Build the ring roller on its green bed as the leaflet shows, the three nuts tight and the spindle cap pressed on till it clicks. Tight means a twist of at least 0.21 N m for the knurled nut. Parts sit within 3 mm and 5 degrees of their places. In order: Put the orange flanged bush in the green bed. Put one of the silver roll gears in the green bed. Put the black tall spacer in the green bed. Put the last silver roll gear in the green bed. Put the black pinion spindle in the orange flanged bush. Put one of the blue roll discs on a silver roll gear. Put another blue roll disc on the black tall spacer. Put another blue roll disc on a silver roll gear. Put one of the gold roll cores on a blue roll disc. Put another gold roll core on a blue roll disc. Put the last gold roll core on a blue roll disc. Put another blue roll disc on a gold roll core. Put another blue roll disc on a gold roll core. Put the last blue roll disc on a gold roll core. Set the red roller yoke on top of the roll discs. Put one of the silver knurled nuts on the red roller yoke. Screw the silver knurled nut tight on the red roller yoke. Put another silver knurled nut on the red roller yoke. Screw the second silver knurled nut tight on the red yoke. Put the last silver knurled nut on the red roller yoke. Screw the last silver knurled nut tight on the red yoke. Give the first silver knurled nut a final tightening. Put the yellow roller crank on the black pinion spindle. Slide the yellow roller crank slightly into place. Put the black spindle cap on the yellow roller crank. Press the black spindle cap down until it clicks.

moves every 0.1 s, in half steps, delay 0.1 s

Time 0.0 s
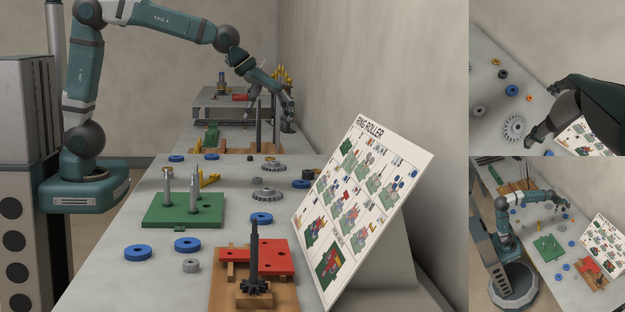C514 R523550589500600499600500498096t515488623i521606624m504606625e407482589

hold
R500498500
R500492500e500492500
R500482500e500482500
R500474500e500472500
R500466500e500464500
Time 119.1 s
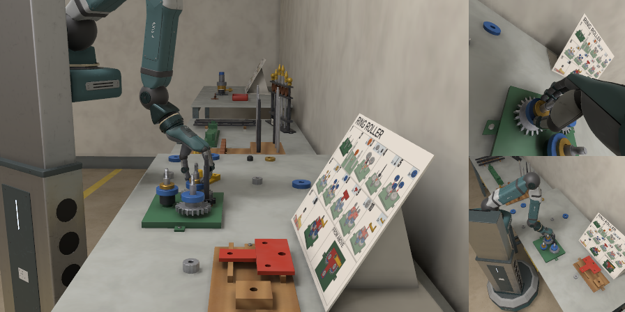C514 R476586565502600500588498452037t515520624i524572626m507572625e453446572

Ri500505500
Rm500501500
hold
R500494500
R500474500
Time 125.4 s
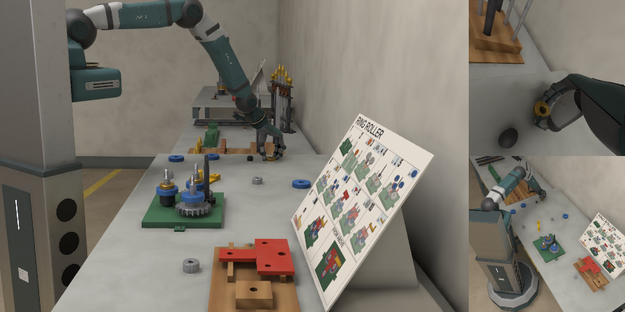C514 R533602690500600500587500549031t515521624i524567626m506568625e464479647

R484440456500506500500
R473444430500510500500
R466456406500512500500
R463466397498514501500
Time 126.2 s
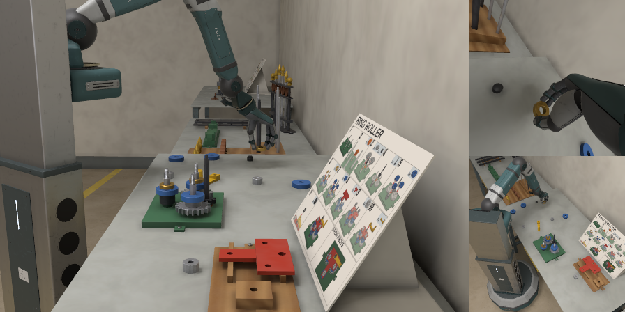C514 R522585661500600500593500536031t515521624i524567626m506568626e461453633

R460472389500520500500
R460472389498520501500
R460472389499522503500
R460474389499524503500
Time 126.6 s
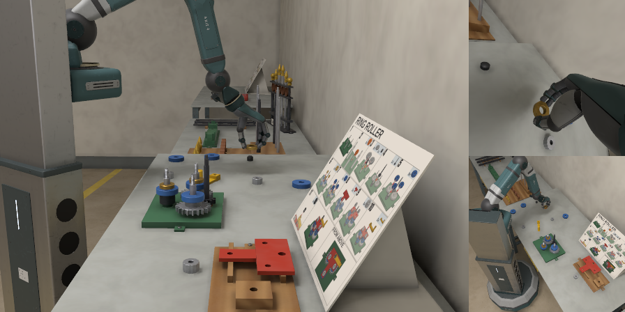C514 R514579639501600500597499522031t515521624i524567626m506568626e458444622

R460474389498524501500
R462472388500524500500
R461472386500526500500
R459472387500528500500
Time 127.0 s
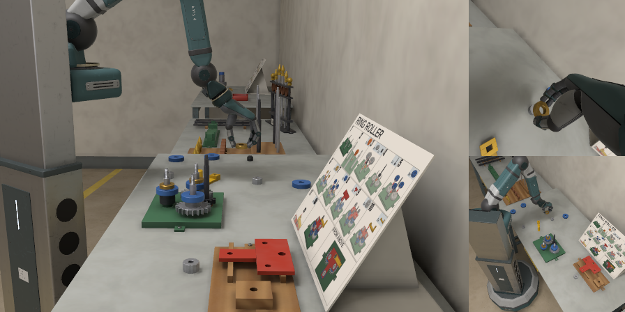C514 R505574617500600500600500506031t515521624i524567626m506568626e454436610

R459472387498528501500
R461472386498530501500
R461472386498530501500
R458474385498530501500
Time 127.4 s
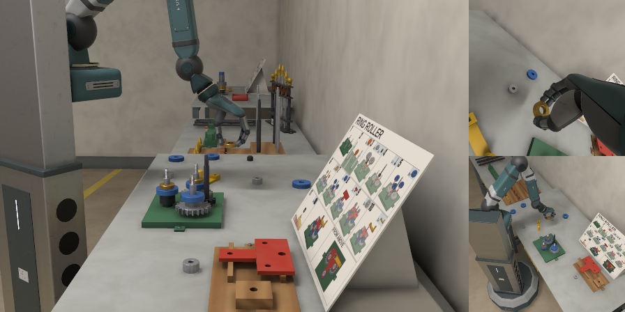C514 R497568595500600500599500485031t515521624i524567626m507568626e448430598

R458474385498532501500
R460472384500532500500
R458472385500532500500
R458474385498532501500
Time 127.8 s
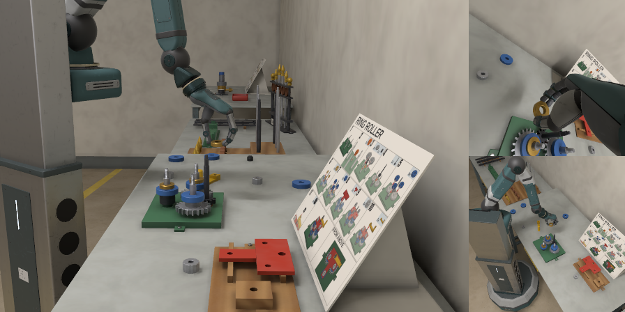C514 R489563573500600500593500464031t515521624i524567626m507568626e439425588

R458486385498532501500
R459502387498530501500
R464526398498526501500
R469546416498522501500
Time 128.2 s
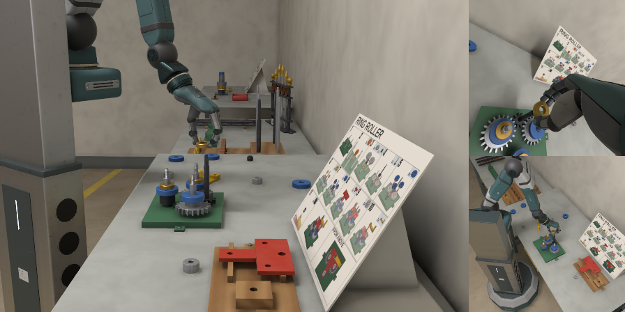C514 R481560551500600500583500444031t515521624i524567626m507568626e432423579

R481554444498514501500
R488550468
R495532487498502501500
R497512495500502500500t500512498i500495499
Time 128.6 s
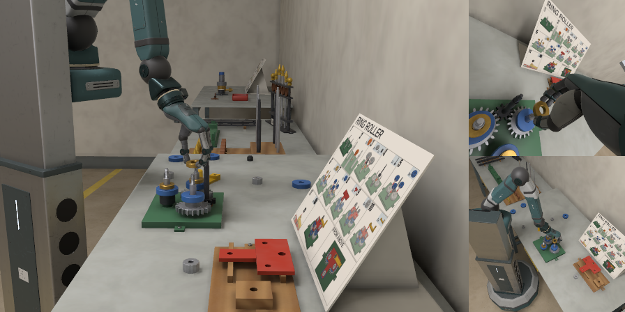C514 R477570539500600500577500436031t515521624i524567626m507568626e436431568

hold
hold
R500510500493494500500
R498520501490490499500
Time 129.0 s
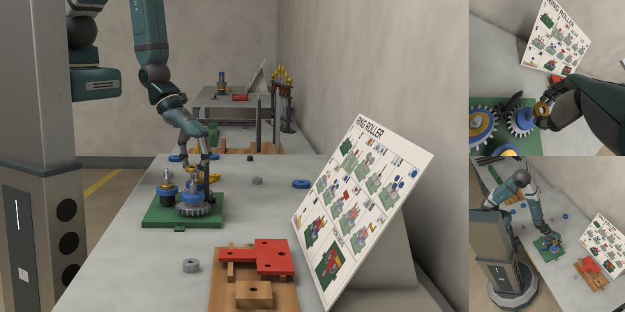C514 R476571539500600500576500435031t515521624i525567626m507568626e437433567

R498528501493492500500
R500530500
R500528500
R500522500
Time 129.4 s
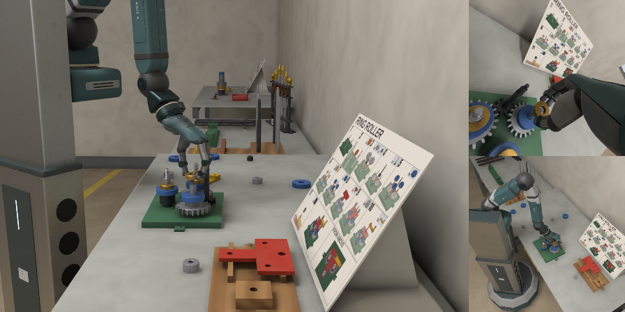C514 R476576539500600495579497439031t515521624i525567626m507568626e440437564

R498518501
R500514500
R500518500
R500522500
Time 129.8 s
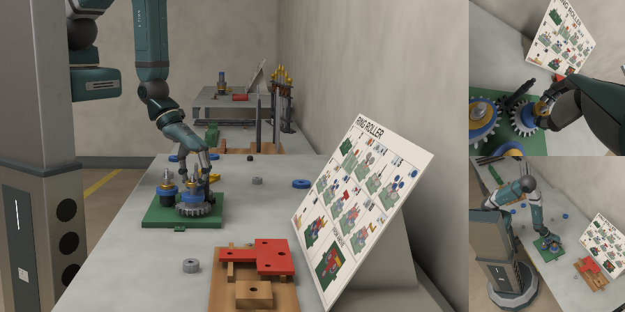C514 R476580539500600495579497439031t515521624i525567626m507568626e442441562

R500524500
R500520500
R500512500
hold
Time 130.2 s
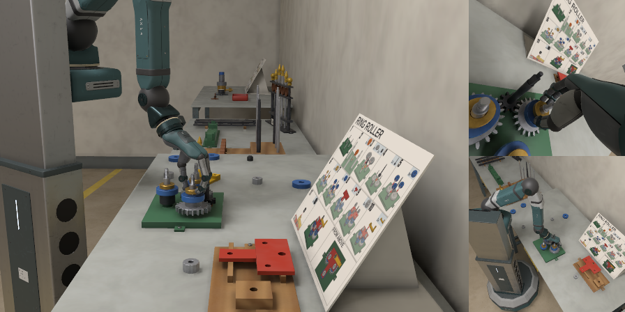C514 R476585539500600495579497439031t515521624i525567626m507568626e445445561

hold
hold
Rt501509498i499496499m499495498
Rt500503500i500499500m500498500
Rt500499500i500501500m500501500
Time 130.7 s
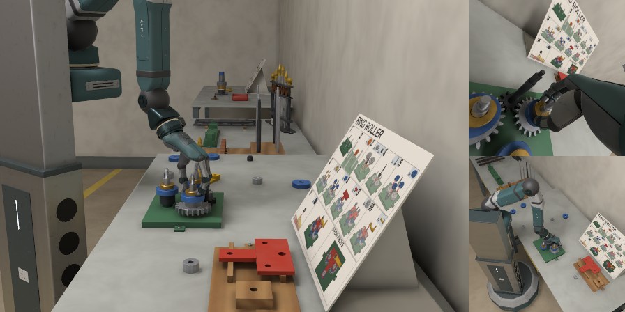C514 R476586539500600495579497439031t515521624i525567626m506568626e445446560

Rt500497500i500503500m500504500
Rt500495500i500505500m500505500
Rt500484499i500518499m500518499
Rt500486500i500519500m500518500
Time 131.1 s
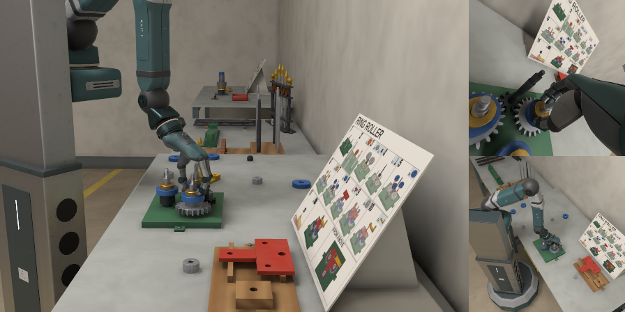C514 R476586539500600495579497439037t515518625i525570626m506571626e445446560

Rt501490500
Ri499505500m500505500
hold
R500496500
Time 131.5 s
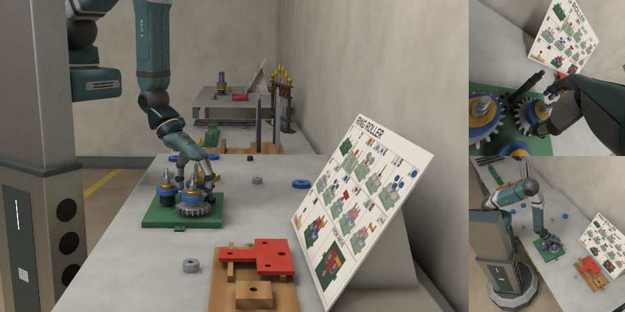C514 R476585539500600495579497439068t515505625i524588626m506589626e445446560

R500472500t500501500
R500446500
R503420505500498500500
R511406510500496500500
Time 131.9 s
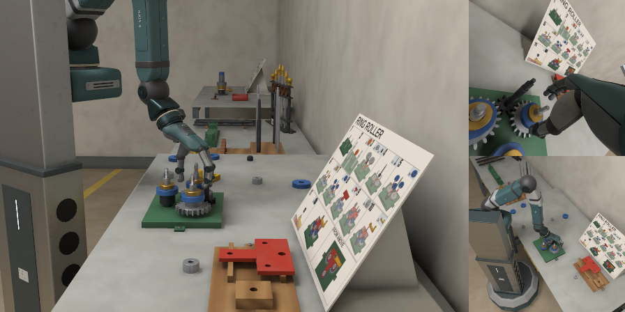C514 R476578539500600495579497439068t515505624i524588626m506589626e442441563

R531406528501490502500
R551418547501482502500
R568446564501478502500
R577476573502476499500
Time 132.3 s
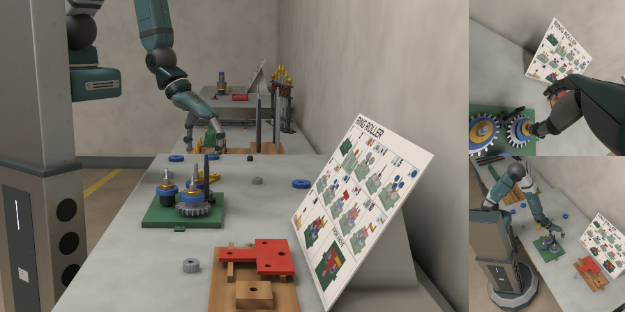C514 R483560545500600495585497447068t515505625i524588626m506589626e433426575

R582508577502476499500
R583530579502476499500
R583544579503476501500
R584546580503478501500
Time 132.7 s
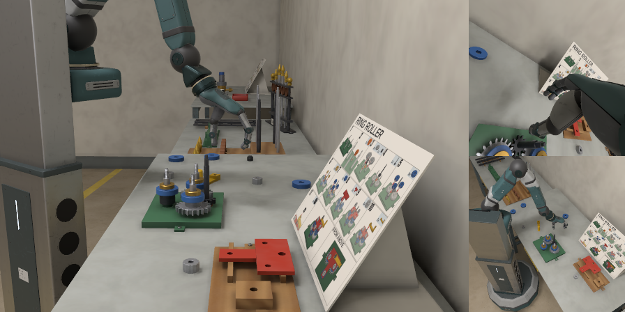C514 R499562560501600497592498462068t515505625i524588626m506589626e440427582

R583546579502480499500
R582546580502480499500
R582546580502480499500
R582546580502482499500
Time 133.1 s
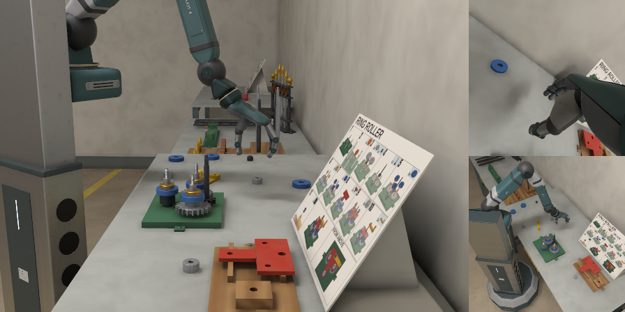C514 R516572575500600498597499476068t515505625i524588626m506589626e452437588

R581546578502482499500
R581544578502484499500
R581544578502484499500
R581544578502486499500
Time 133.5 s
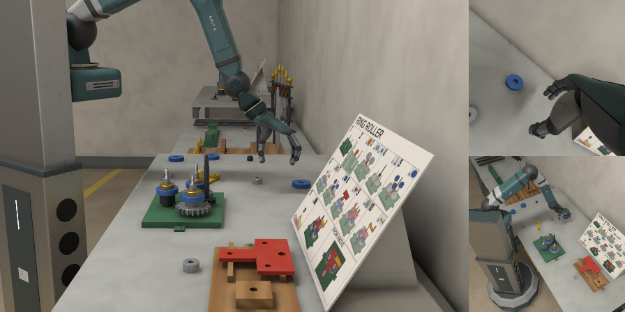C514 R533581591500600499599500488068t515505625i524588626m506589626e462448595

R575542572502488499500
R566538565502490499500
R552530553502492499500
R539522539500494500500
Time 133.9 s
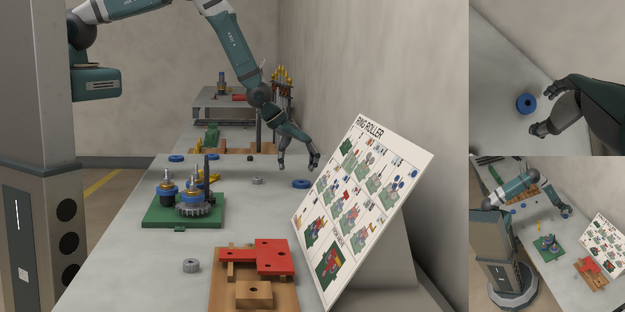C514 R547589605500600500600500497068t515505625i524588626m506589626e470461603

R522512522500496500500
R508504509
hold
hold
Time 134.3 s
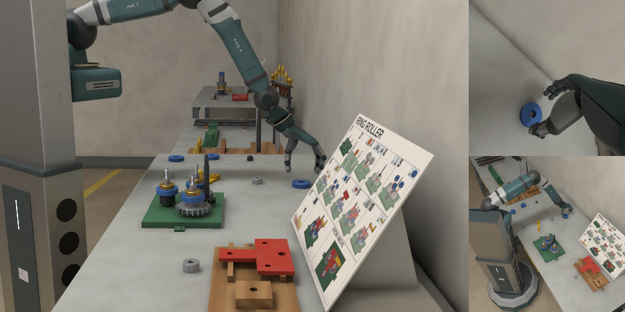C514 R551591609500600500600500499068t515505625i524588626m506589626e472466606

R501516502
R501532502
R501542502
R501540502
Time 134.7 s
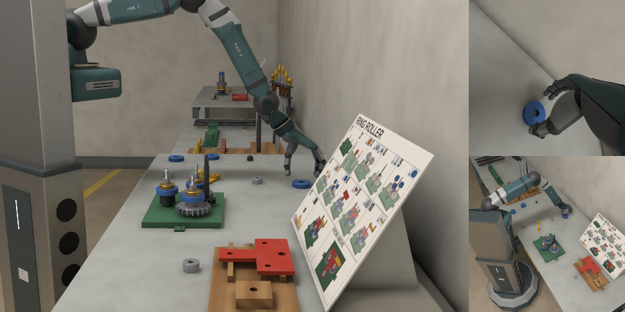C514 R551595609500600500600500499068t515505625i524588626m506589626e472469606

R500532500
R500522500
R500512500
hold
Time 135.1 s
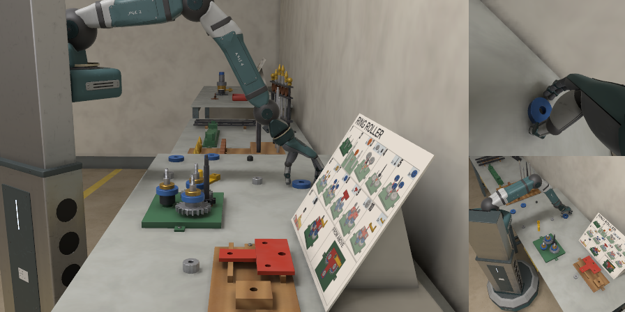C514 R551601609500600500600500499068t515505625i524588626m506589626e474475606

R500500500
hold
Rt500505500i500496500m500495500
hold
Rm500495500
Rt500504500i500496500m500495500
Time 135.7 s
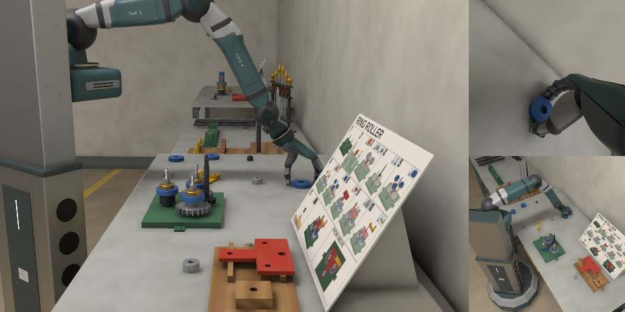C514 R551602609500600500600500499060t515509625i524585626m506584626e474475606

Rt500504500i500496500m500495500
Rt500499500i500496500m500494500
Ri500495500m500494500
Ri500495500m500499500
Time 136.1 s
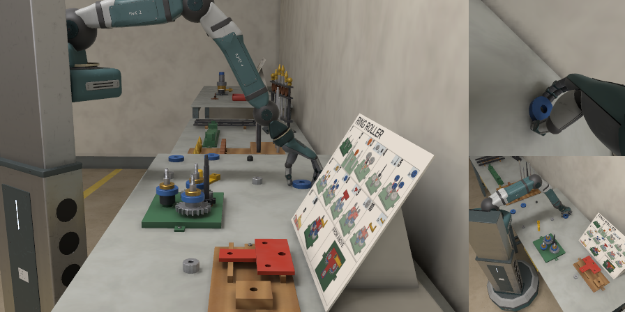C514 R551602609500600500600500499054t515511625i524581626m506579626e474475606

Ri500495500
Ri500494500
Rt500503500i500498500m500497499
Rt500510499i500496499m500494498
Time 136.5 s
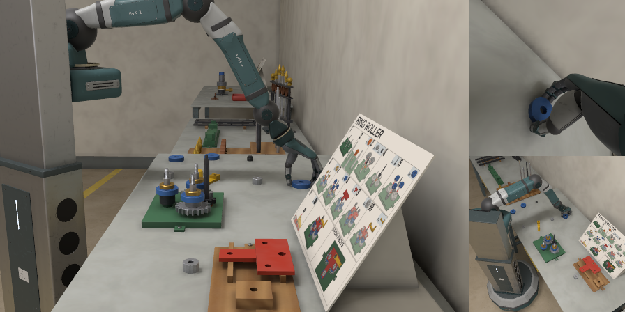C514 R551601609500600500600500499053t515509625i524576626m506578626e474475606

Rt501517499i499494499m500492498
Rt501517498i499493498m500493498
R499494498t501518498i499491498m500491498
R497474495
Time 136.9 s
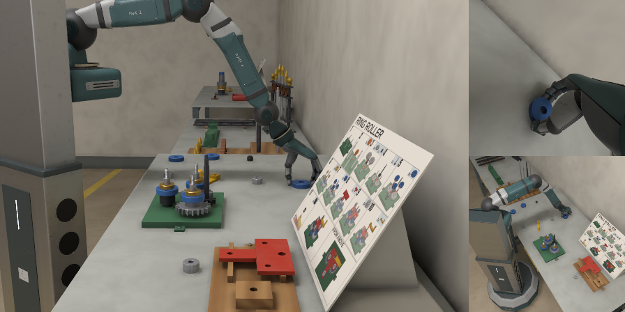C514 R551601609500600500600500499049t516512624i524575625m506576625e474475606

R489452490500502500500
R474436476500504500500
R455432459500508500500
R439438443500512500500
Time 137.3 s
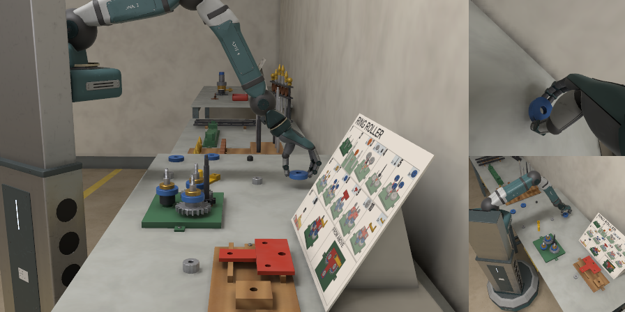C514 R548592606500600500600500497049t516511624i524575625m506576625e472467604

R428448433500514500500
R426454430500514500500
R424456426498516501500
R424456426499516503500
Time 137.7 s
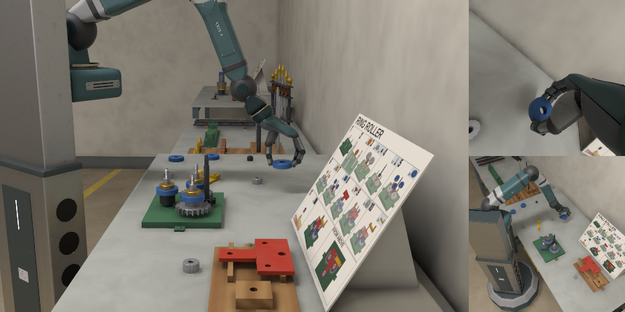C514 R534581592501600500599499488049t516511624i524575625m506576625e465452598

R423456427501518502500
R424454426500518500500
R424456426500518500500
R424456426499520503500
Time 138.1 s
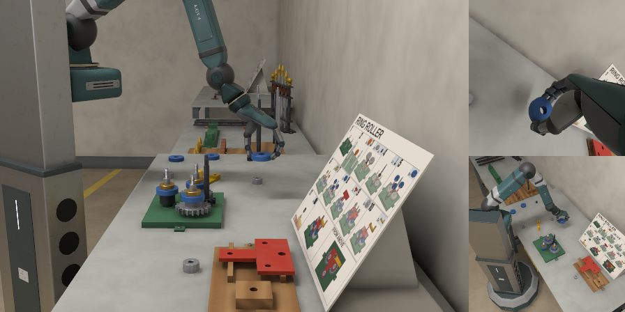C514 R518572578501600500597499475049t516511624i524575625m506576625e456440591

R423456424499520503500
R423454424500522500500
R423454424500522500500
R423460424501524502500
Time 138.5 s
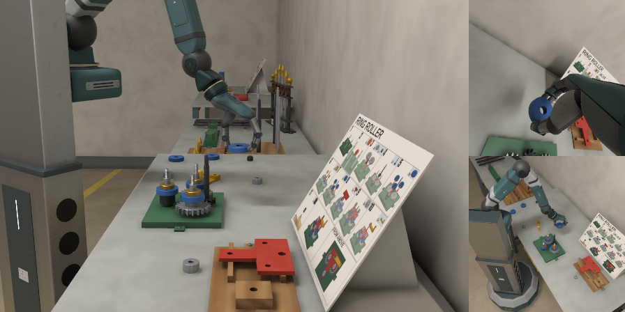C514 R501562562501600500591499459049t516511624i524575625m506576625e442428584

R419468422499524503500
R419486422498526501500
R422506423500526500500
R434532435500522500500
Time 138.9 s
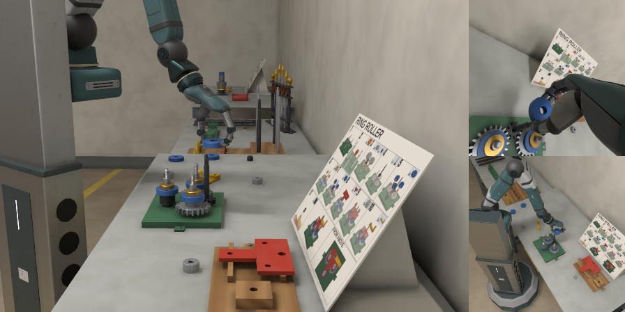C514 R487559549501600500584499446049t516511624i524575625m506576625e434424580

R448552447499518503500
R463556464499512503500
R476546475498508501500
R486526488
